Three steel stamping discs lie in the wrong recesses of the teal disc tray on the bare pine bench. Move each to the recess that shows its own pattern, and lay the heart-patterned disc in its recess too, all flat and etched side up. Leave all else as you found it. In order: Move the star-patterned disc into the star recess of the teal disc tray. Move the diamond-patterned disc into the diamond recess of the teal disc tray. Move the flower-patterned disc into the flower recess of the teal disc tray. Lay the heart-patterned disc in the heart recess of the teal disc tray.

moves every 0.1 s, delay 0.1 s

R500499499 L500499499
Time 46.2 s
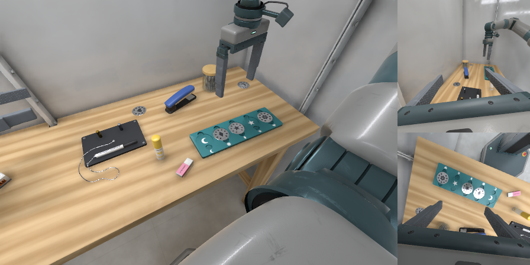C548 R530582369500600500423500436128e608499339 L403567333576511565565484426128e357598213

R500496499 L500496499
R500489499e498490501 L500489499e500491501
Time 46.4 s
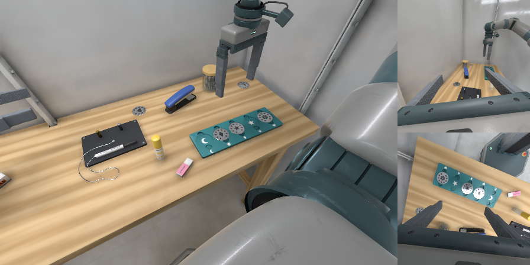C548 R530582369500600500423500436128e608499339 L403567333576511565565484426128e357598213

R500480498e498481501 L500480498e500482501
R500473498e498474501 L500473498e500475501
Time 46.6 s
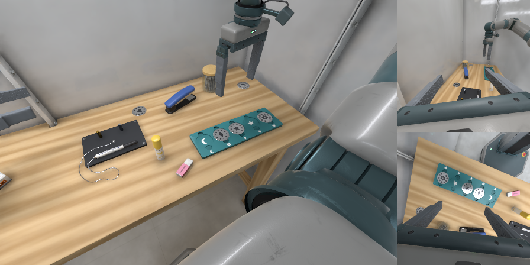C548 R530581369500600500423500436128e608499339 L403567333576511565565484426128e357597213

R501472498e498473501 L500472498e500474501
R501476499e498475502 L500476499e501477501
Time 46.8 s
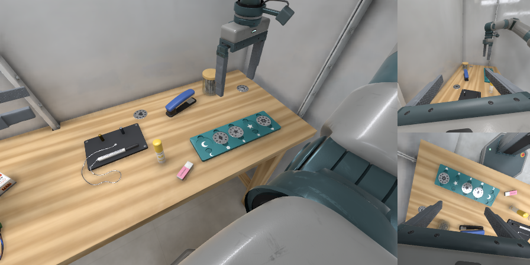C548 R530581369500600500423500436128e608500339 L403566333576511565566484426128e357598213

R500484499e498482503 L500485499e501484501
R500493499
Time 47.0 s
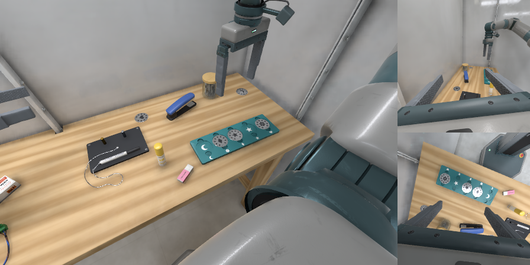C548 R530582369500600500423500436128e608500339 L403567333576511565566484426128e357598213

hold
hold
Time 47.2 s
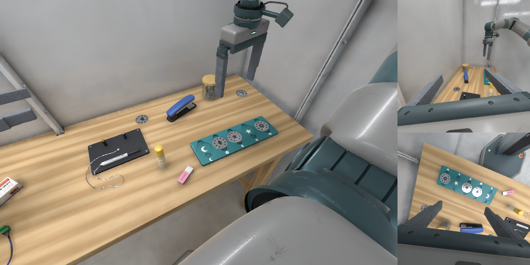C548 R530582369500600500423500436128e608500339 L403568333576511565565484426128e357598213

hold
hold
B501504501
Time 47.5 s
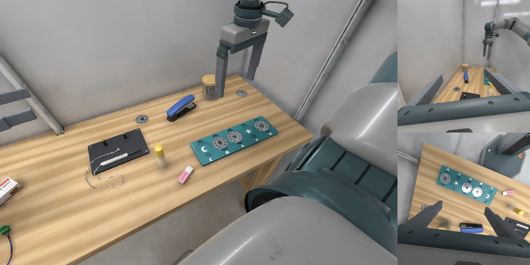C548 R530582369500600500423500436128e608500339 L403568333576511565566484426128e357598213

B504513504
B507525508
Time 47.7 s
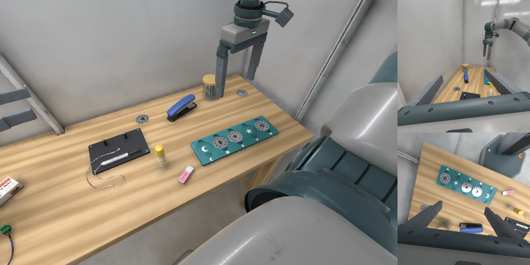C549 R529582369499600500423499436128e608500339 L403567333575511565566484426128e357598213

B510537511
B512547514
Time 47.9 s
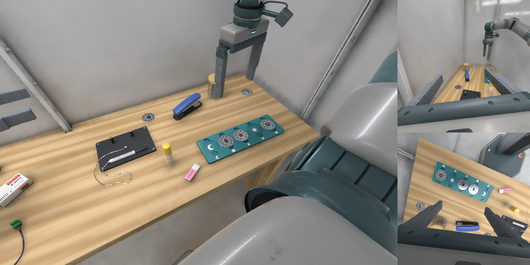C549 R529582368500600500424499436128e607499339 L402567332575511565566484426128e356598212

B514554517
B516558518
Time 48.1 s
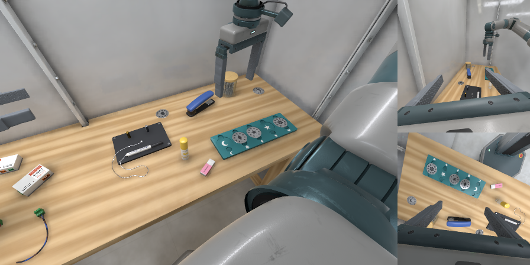C548 R529582368500600500424500436128e608499339 L403568332575511565566484426128e357598212

B516560518
B516560519
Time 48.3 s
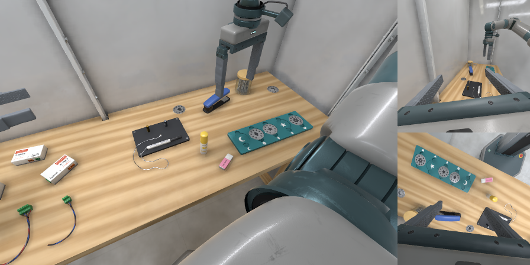C548 R530582369500600500423500436128e613499340 L403568333576511565565484426128e360598215

B515557519
B514552516
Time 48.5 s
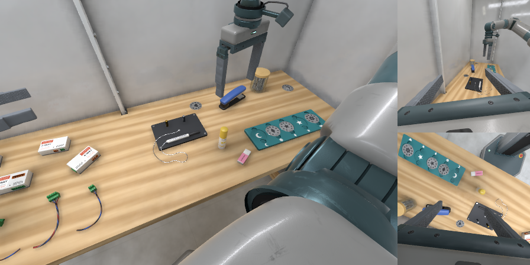C548 R530582369500600500423500436128e609500339 L403568333576511565565484426128e358598213

B512545514
B509535511
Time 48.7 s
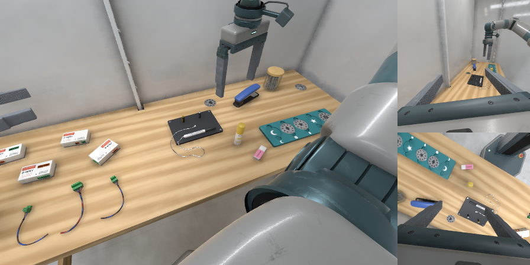C548 R530582369500600500423500436128e612500340 L404568333576510565565484426128e360598215

B506524508
B503512504
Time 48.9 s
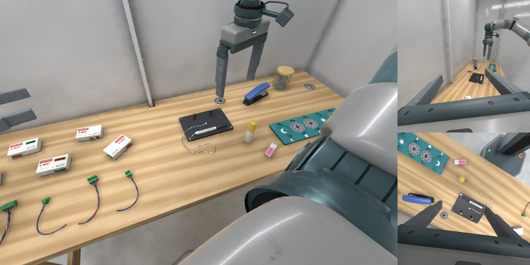C548 R530582369501600500423501436128e610499340 L404568333576510565565484426128e358598213

hold
hold
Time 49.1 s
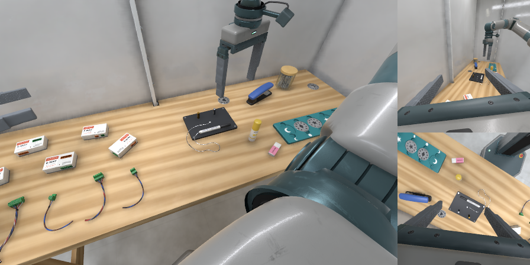C548 R530582369500600500423500436128e610500340 L404568333576510565565484426128e358598213

hold
hold
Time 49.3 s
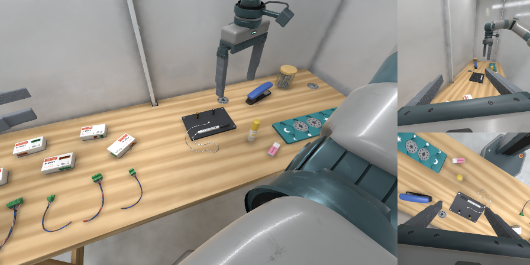C548 R530582369500600500423500436128e608500339 L403567333576511565566484426128e357598213

hold
hold
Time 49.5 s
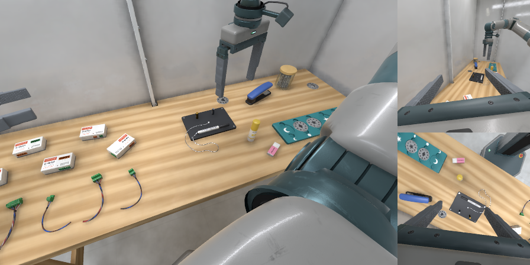C548 R530582369500600500423500436128e609500339 L403568333576511565566484426128e357598213

hold
hold
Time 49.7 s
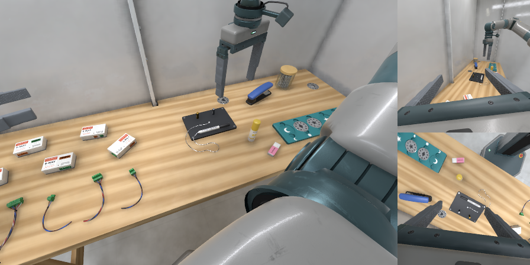C548 R530582369500600500423500436128e608500339 L403568333576511565565484426128e357598213

R514500500500496499460
R529502501499491497460
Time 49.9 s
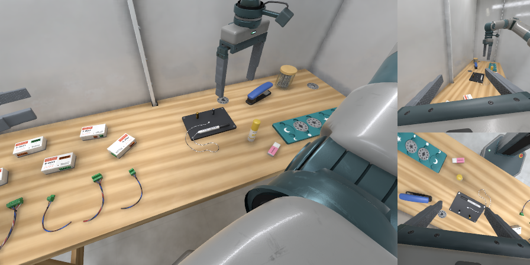C548 R532582369501600500425500434110e610500339 L403568333576511565565484426128e357598213

R547504502499485496460
R558505503499482494461e534532485
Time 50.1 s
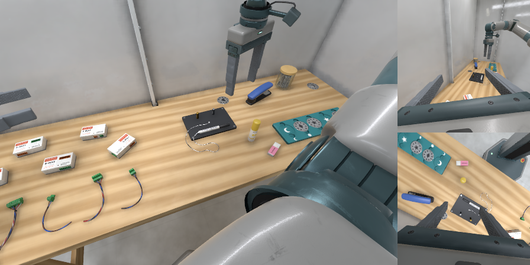C548 R541583370503600499432501427072e615506337 L403568333576511565565484426128e357598213

R565505504498480493500e532521477
R567505504498479492500e527510472
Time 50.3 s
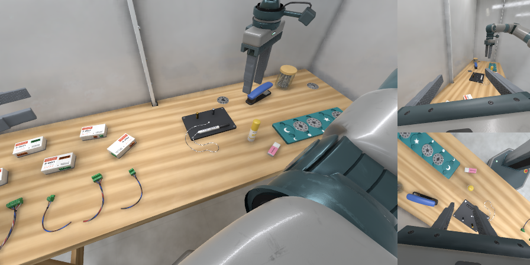C548 R552584371506600498441502419056e621511333 L403567333576511565565484426128e357598213

R568505504498479492500e524500467
R568505503499479492500e520496466
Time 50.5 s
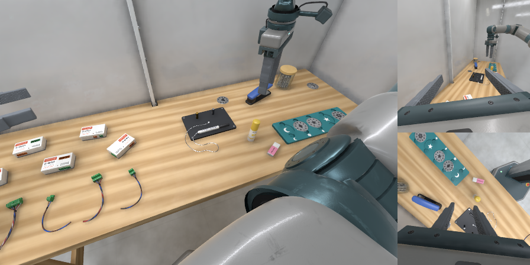C548 R560585371509600498450503414056e626512327 L403567333576511565565484426128e357598213

R569507504499479492500
R568510504499479492500
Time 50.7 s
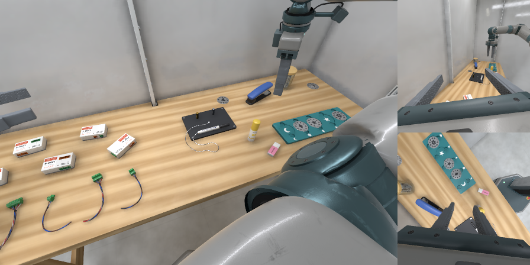C548 R572586372513599499461505408056e630511321 L403567333576511565565484426128e357598213

R566516504498479492500
R563522504498479492500
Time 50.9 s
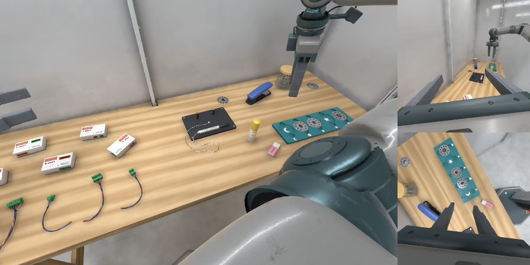C548 R584589373517598500474505404056e633510315 L403567333576511565565484426128e357598213

R560529504499479492500
R556535504499479492500
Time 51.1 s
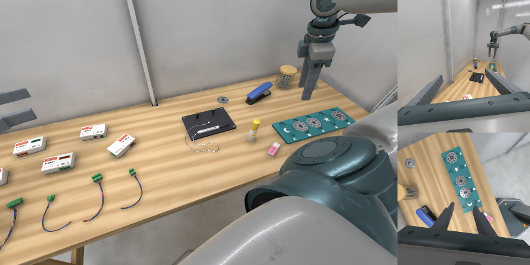C548 R597596375522597502490504401056e634510311 L403568333576511565565484426128e357598213

R551541503499479492500
R546546503499479492500
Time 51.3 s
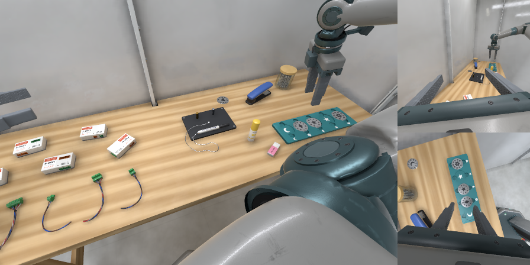C548 R603601375525597503499504400056e636510308 L403567333576511565565484426128e357598213

R540549502499479492500
R536549502499479493500
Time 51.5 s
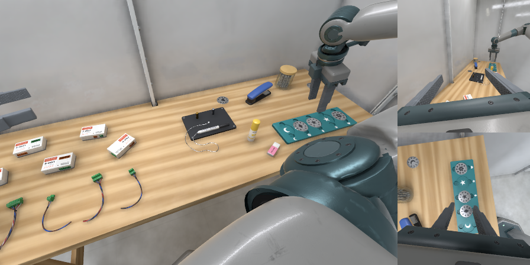C548 R611610376529596506512503401056e636511308 L403567333576511565566484426128e357598213

R529542502499482494500
R523532501499486495500
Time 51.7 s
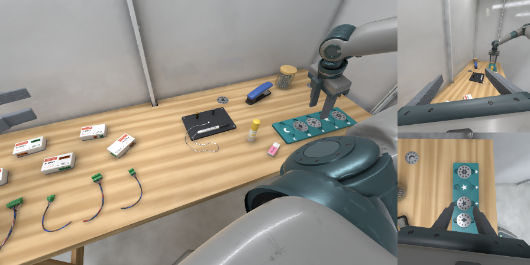C548 R617620377532594509526500403056e636513309 L403567333576511565566484426128e357598213

R513518500500492497500
R506507499
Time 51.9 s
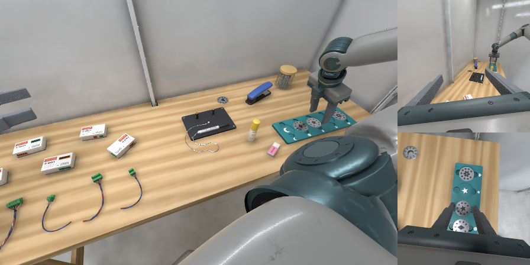C548 R619623377533594510530500405056e636513310 L403567333576511565566484426128e357598213

hold
hold
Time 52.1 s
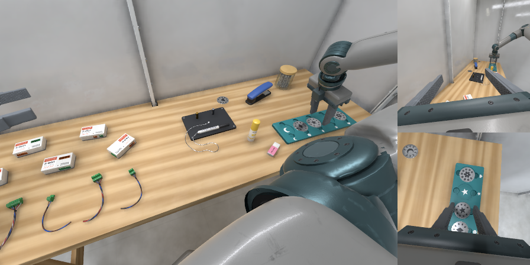C548 R619624377533594511531500405056e636513310 L403567333576511565566484426128e357598213

hold
hold
hold
R500498498
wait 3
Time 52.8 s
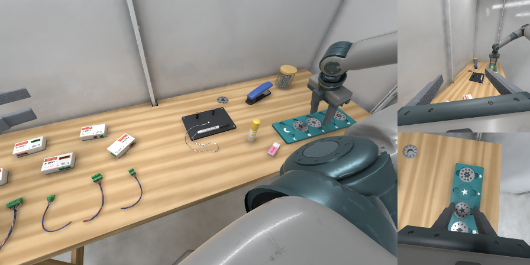C548 R620623377533594511531500405056e636513310 L403567333576511565566484426128e357598213

R499503500
R498508500
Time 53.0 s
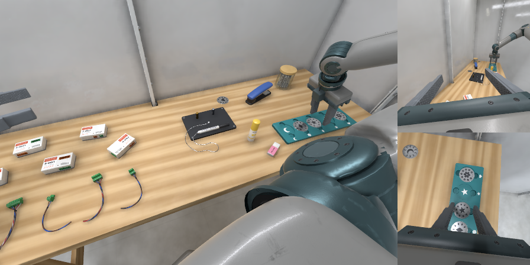C548 R619624377533594511531500405056e636513310 L403567333576511565566484426128e357598213

R498511500
R498511499
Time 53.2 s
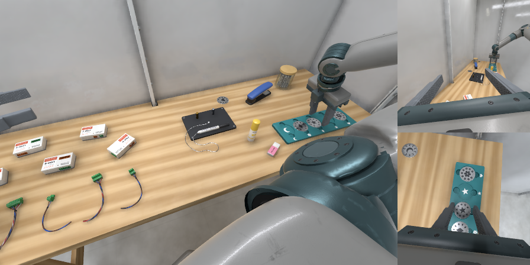C548 R619626377533594511531500405056e636514312 L403568333576511565566484426128e357598213

R499509499
R500507499
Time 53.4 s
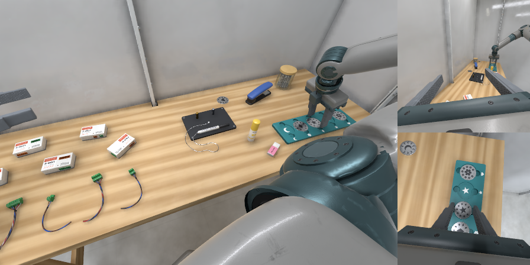C548 R619628377533594511531500405056e636515313 L403568333576511565566484426128e357598213

R500504499
hold
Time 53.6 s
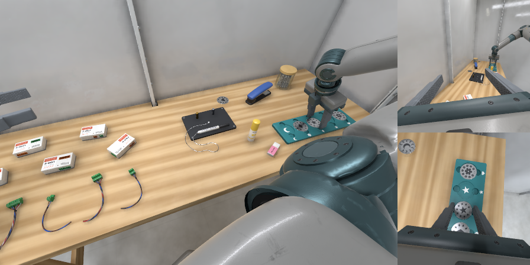C548 R619629377533594511531500405056e636516313 L403567333576511565566484426128e357598213

hold
hold
R500499498501500499474
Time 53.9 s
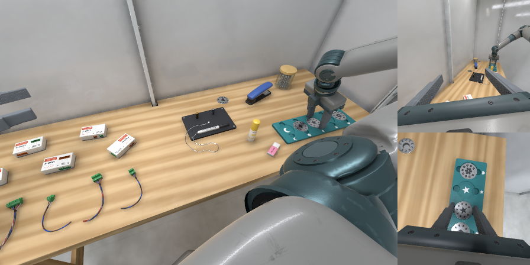C548 R619629377533594511531500405056e636516313 L403567333576511565566484426128e357598213

hold
hold
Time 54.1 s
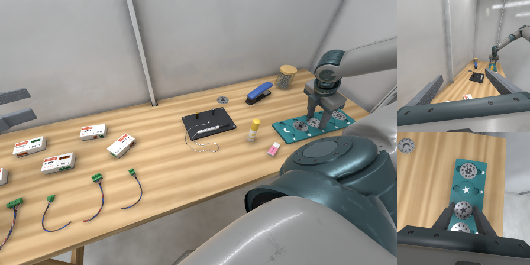C548 R619629377534593511531500405053e636516313 L403567333576511565566484426128e357598213

R500499499500499500500
R500498499
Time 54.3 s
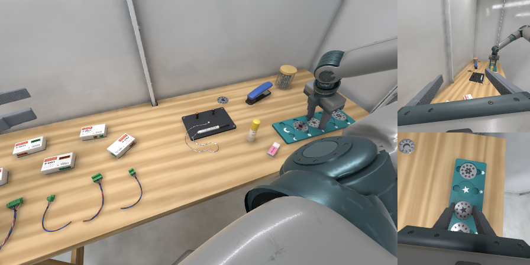C548 R619629377534593511531500405053e636516313 L403568333576511565566484426128e357598213

R500493499e502502497
R502488500
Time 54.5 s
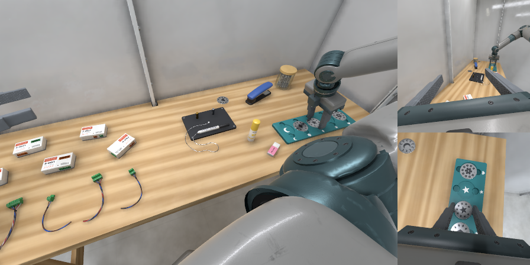C548 R619629377534593511531500405053e636516313 L403568333576511565566484426128e357598213

R509485502
R519485505
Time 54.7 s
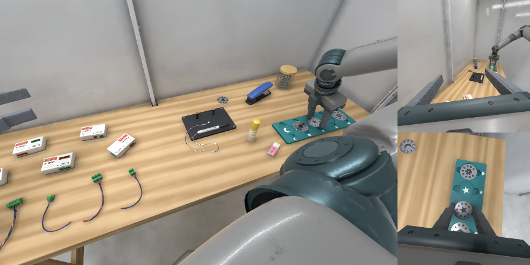C548 R619627377534593511531500405053e636515311 L403567333576511565566484426128e357598213

R528490508500501501500
R534495510
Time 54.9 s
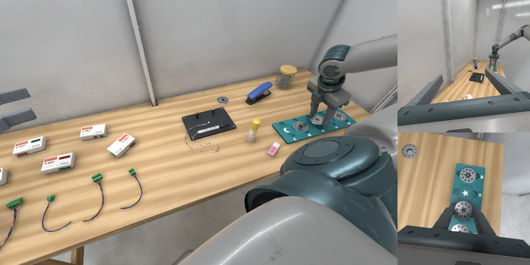C548 R623625379534593511531500405053e637514310 L403567333576511565565484426128e357598213

R532501509
R525504507
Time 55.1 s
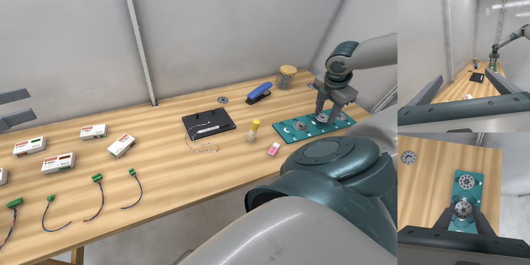C548 R629624380533594511531500405053e637513309 L403567333576511565566484426128e357598213

R515504503
hold
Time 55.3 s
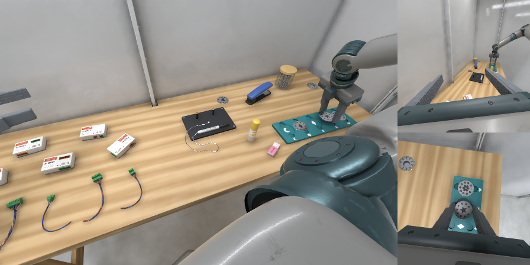C548 R633625382533594511531500405053e637514309 L403567333576511565566484426128e357598213

hold
hold
